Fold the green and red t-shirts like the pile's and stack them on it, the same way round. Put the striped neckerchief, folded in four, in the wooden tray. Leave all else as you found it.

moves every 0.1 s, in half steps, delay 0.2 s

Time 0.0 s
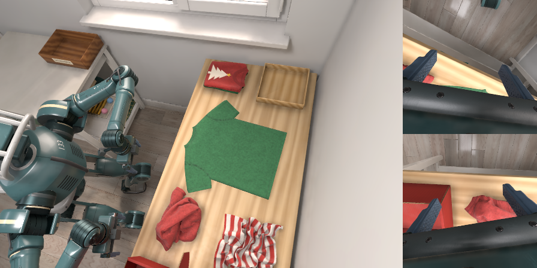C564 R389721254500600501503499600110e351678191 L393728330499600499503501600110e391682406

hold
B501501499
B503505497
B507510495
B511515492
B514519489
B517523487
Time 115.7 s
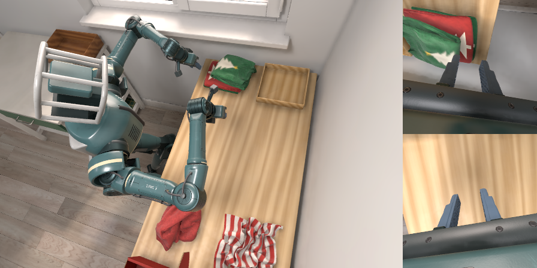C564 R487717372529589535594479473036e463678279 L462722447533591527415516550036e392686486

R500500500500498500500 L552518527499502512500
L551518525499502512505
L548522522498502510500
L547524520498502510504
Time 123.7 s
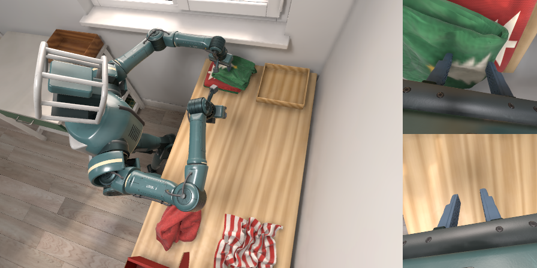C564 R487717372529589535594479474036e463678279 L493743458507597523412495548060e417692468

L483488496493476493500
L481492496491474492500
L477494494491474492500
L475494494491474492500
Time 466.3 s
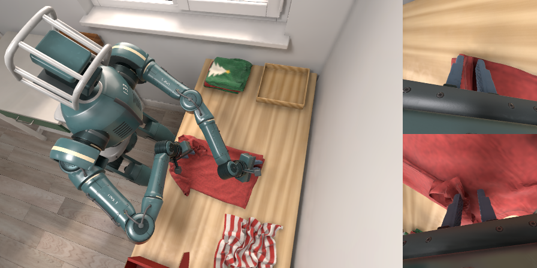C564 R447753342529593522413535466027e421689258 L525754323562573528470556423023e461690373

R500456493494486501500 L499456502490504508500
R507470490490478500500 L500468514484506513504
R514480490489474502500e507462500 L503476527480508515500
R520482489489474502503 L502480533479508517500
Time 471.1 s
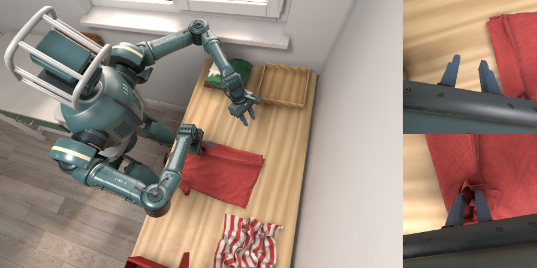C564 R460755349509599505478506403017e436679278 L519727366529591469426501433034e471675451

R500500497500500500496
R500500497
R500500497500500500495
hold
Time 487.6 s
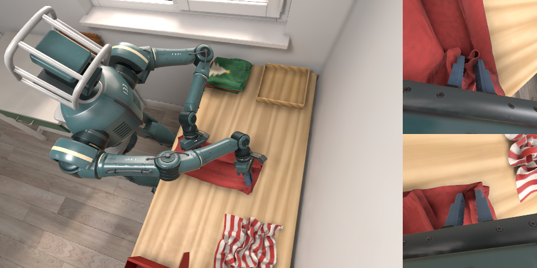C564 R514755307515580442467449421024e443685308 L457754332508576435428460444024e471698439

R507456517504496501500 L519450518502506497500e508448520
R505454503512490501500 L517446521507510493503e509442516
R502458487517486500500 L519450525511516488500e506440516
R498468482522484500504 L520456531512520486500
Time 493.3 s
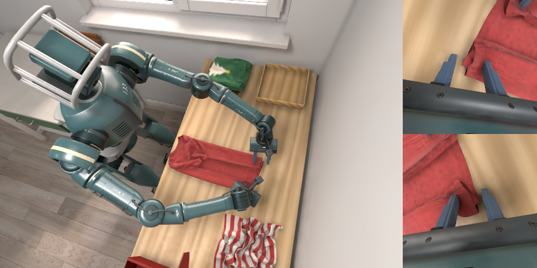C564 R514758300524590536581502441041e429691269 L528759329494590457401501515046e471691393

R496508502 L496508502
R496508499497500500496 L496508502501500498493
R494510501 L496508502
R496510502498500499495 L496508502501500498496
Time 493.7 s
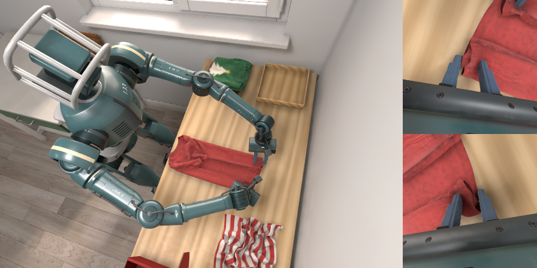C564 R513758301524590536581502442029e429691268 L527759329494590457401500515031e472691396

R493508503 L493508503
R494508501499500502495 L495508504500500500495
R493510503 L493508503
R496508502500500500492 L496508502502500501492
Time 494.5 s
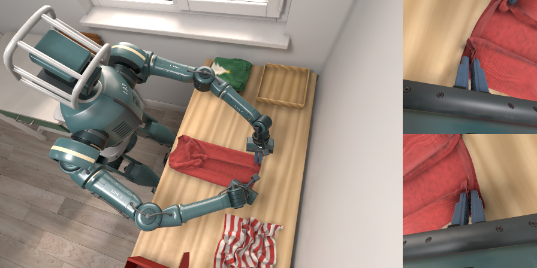C564 R511758302524590536581501442006e427691266 L525759329494590457401500515006e474690401

hold
hold
L499510502
R497510500
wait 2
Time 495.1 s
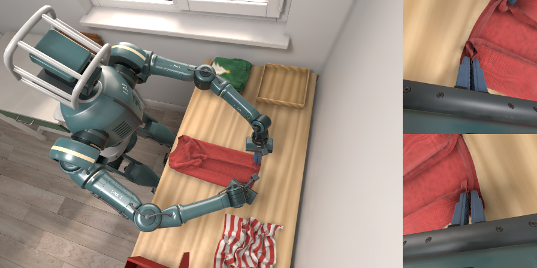C564 R511758303524590536581501442006e427691266 L524759329494590457401501515004e474690403

hold
R507508497497496498500 L507506497501502496500
R516506494497494493500 L515504496500502490500
R526502491495492489500 L525498493499502484500
R530496489495490487495 L528490491497502481500
R527486489493488483500 L527480489495504479500
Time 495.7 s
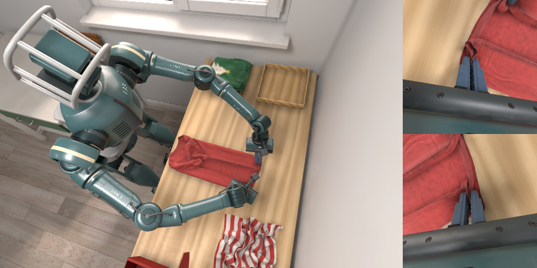C564 R512758302525590535582499443006e428691267 L525759329496590457401504516004e474690403

R520474492491488482500 L522470493495504482500
R503462500494492488500 L504464498
R484460506498494496500 L484462506501502498500
R469458510499496502500 L465458512502504501500
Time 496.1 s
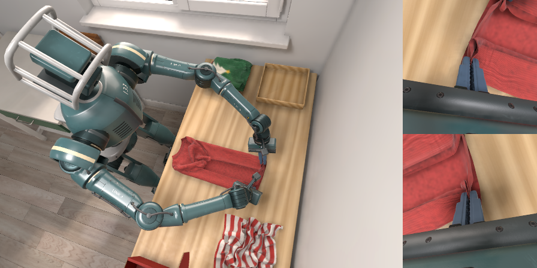C564 R517755300533589533586487450004e428690267 L531755327507589454403517518004e475688405

R458456515500496503500 L453458516502504504500
R451454517500496503500 L446456518502504504500
R447454519500496503500 L445456520502504504500
R449456518499496504500 L445456520501502506500
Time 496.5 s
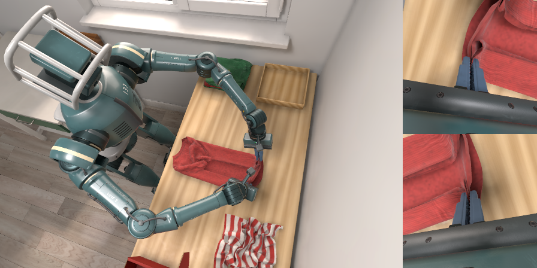C564 R511746303532589533587486453004e424685260 L525746329507589455404517520004e478682414

R451458517501496506500 L447458519501502506500
R457456516501496506500 L451456517502504504500
R457454516501496506500 L453454516502506504500
R457450516502496504500 L453452516501504506500
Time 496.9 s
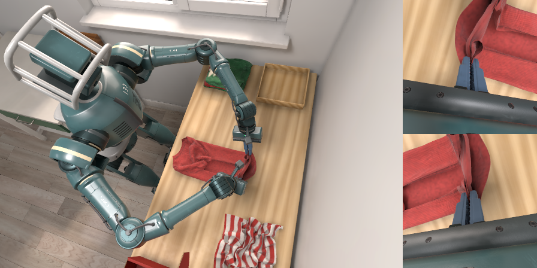C564 R501736307529589534589488456004e419680254 L513736334503590456404514522004e478675425

R457450516502496504500 L453450516501504506500
R457452516501496506500 L453452516502504504500
R455456515501496506500 L454458517502504504500
R454464517501496506500 L453466516501504506500
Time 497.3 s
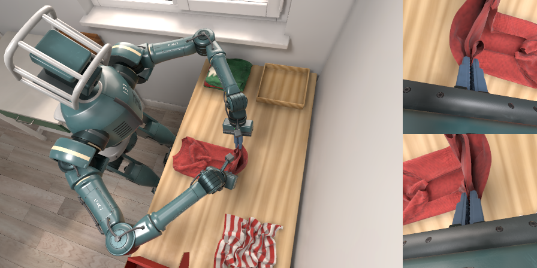C564 R491726310525590536590492458004e415675250 L503726337499590457404511525004e477670432

R455472515501496506500 L453474516501504506500
R454486517 L451484517502504504500e492480521
R454498517502498501500e480492486 L451496517502504501500e492488526
R454510517501498498500 L449510518498504499500e491498530
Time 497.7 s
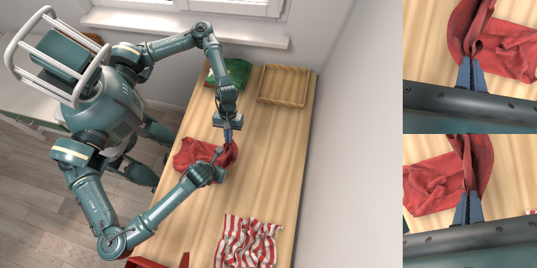C564 R481718314521591537592495460004e412671247 L493718341495590458404508528004e476666437

R453520518500498497500 L449522518497502498500
R451532517501498496500 L447532519498502496500
R451538517501498496500 L447538519
R451542517501498496500 L449540518500502497500
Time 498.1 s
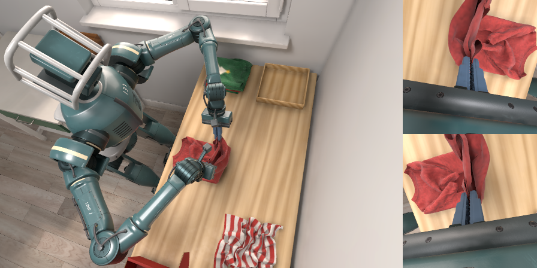C564 R471719318521590537592495461004e407670244 L482720345495590457405509530004e474664443

R451544517500498497500 L450542519497502498500
R453542516498498496500 L450542519497502498500
R455540515499498494500 L451542517498502496500
R457540516501498496500 L453540516498502496500
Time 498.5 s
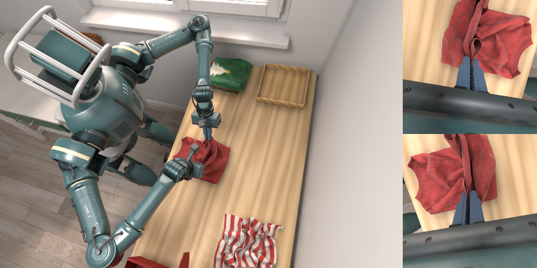C564 R461728321523590538592492462004e403674242 L471728349497590456406512531004e473668448

R458542515501500496500 L454540517498500496500
R458542515499500494500e491514496 L457542516498500496500e495520511
R459542513499498494500e490520498 L457544516498502496500e496522509
R459544513499498494500 L457544516498502496500e495528507
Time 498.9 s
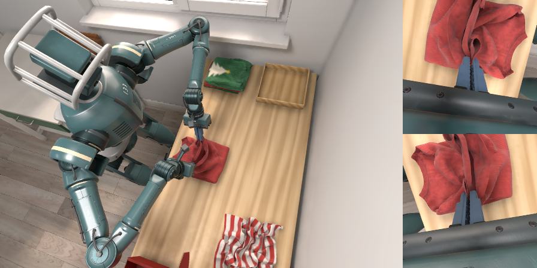C564 R452737325526589538592489463004e400679240 L461737353499589455406515531004e471672451

R461544514501500496500 L458542515498500496500
R465538512501500496500 L464538514498500496500
R470532511500500497500 L469532513498500496500
R478524507 L477524508
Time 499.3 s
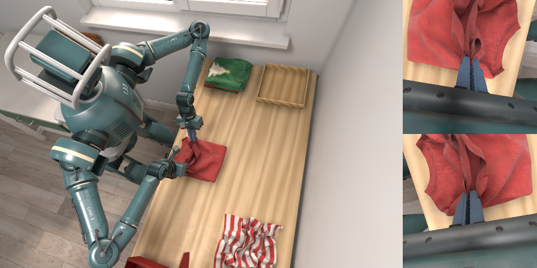C564 R443746328529588538592485463004e397685240 L452746356501588453407518531004e470678453

R487516505498500499500 L485516504
R493510503 L493508503
R497504500
hold
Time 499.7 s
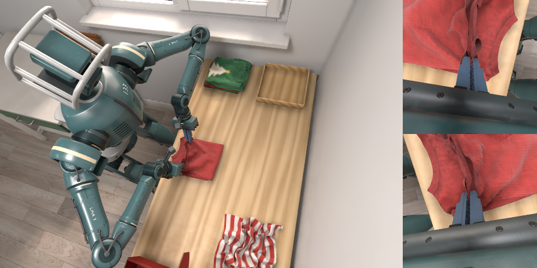C564 R438751330531588537592484463004e396689240 L447752358503588452407520531004e469684454

L500500500
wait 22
R496498499500498503500 L497500500500498503500
R492498501501496506500 L494498501503496507500
R488498499501496506500 L492498501504496508500
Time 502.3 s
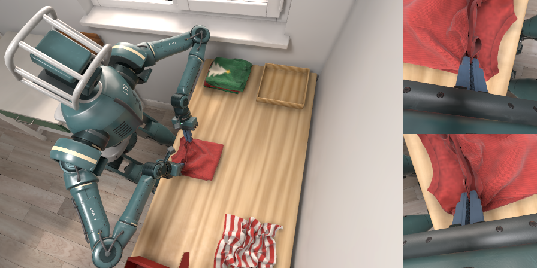C564 R438752330531588537592484463004e396690240 L447752358503588452407520531004e469684454

R488498499501496506500 L489500502503498509500
R486498500500496507500 L487500501503498509500
R483502500501496508500 L489500502503498509500
R481506499501496508500 L486504502503500509500
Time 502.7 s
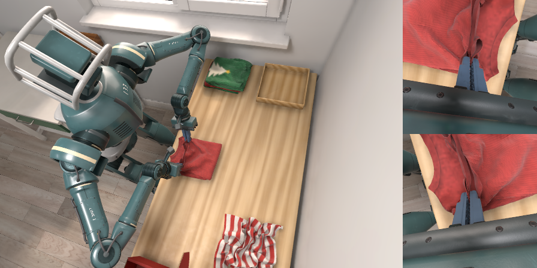C564 R436752330526589538593487465004e395688240 L445752359499589454405514529004e470684453

R482508497501496508510 L483508503503502509510
R486506500501498508505 L485508504501502508505
R489504502503498507506e503494502 L488504504503502507508
R492502501 L491502503
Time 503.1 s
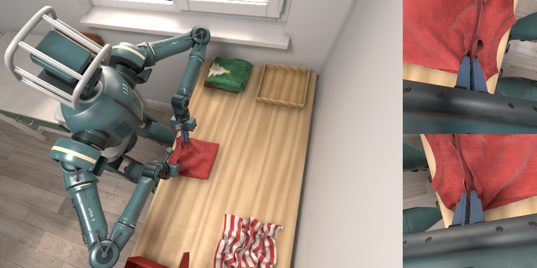C564 R432752330520590540594493468009e394688239 L442753359493590456405507529007e470684452

R493502503502498504511 L493500503502500504509
R491502503501500506500 L493500503501500506500
R491500503501500506500 L492500501501502506500
R487500505503498507500 L485500504503502507500e502496497
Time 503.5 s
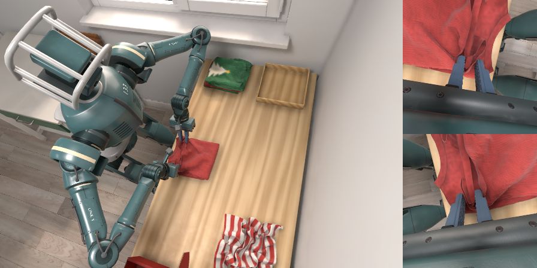C564 R430753330516590541595498469022e395687239 L440753360489590458405502530022e470684452

R482500505503498509506 L481500506501502508506e502490497
R482498505502498511500 L481498506502502511500e501492498
R484490506502496511506 L485492504504502512506
R489474505504496508500 L491474503504502508500
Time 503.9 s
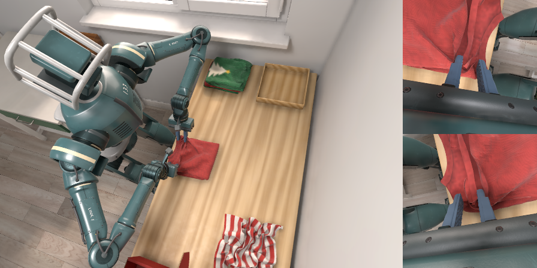C564 R427753331511590543595503470028e395687239 L437753361484590459405497531028e470683452

R497460500502498504512 L497458500502502504513
R508456496500500500500 L507456497498500499500
R518462495498502496515 L518464495499498494515
R528474491497502493500 L528476491499498492500
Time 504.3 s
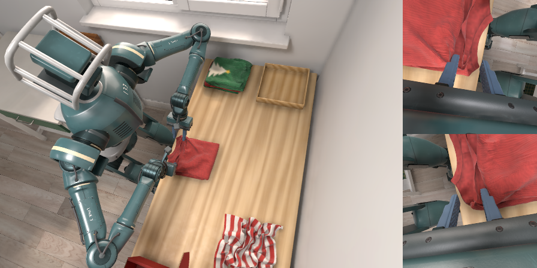C564 R425748332505589545595509472042e395684239 L435748362478590461406491532042e471680452

R534486490499502492508 L535486488499498492507
R534498490497502491500 L534500490497498493500
R528508491497502493500 L528508491497500493500
R522512493499502494500 L521512495497500493500
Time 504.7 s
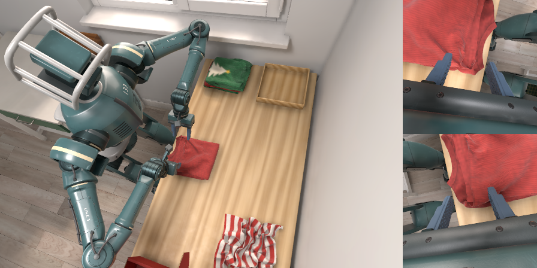C564 R430742330509590543595505470062e395681239 L440742360483590460405496531062e471676453

R515512496e503496500 L515510496
Re503496500
R503502500498500499500
L500500500
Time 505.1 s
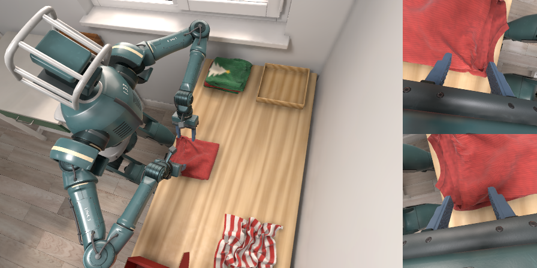C564 R435744328513590542595500469062e396681239 L445744358487590458405500531062e471677453

hold
B499500500
B491500500
B478500500
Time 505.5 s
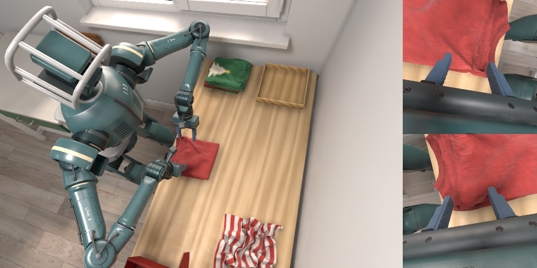C564 R435744328514590542595500469062e396681239 L445744358487590458405500531062e471677453

R497498500 B469500500
B472500500
B486500500
hold
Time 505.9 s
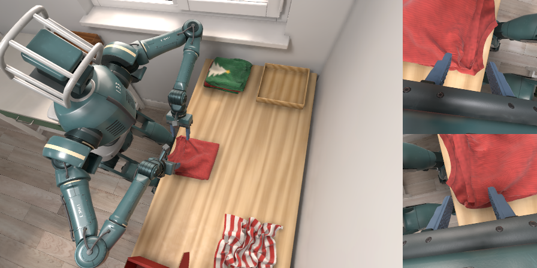C564 R426744331514590542595500469062e389681241 L436744361487590458405500531062e463677455

hold
hold
hold
hold
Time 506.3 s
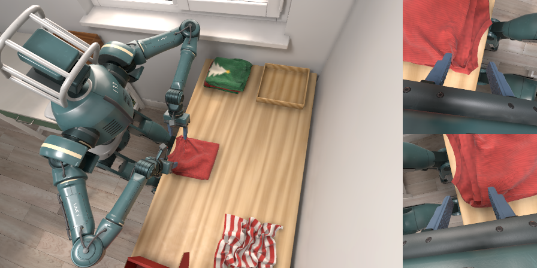C564 R425744331514590542595500469062e385681242 L435744362487590458405500531062e460677456

hold
R500500500501500498500 L500500500504500498500
R501502498505500496500 L500502500508500496500
R501504498507500493500 L502504501511498491500
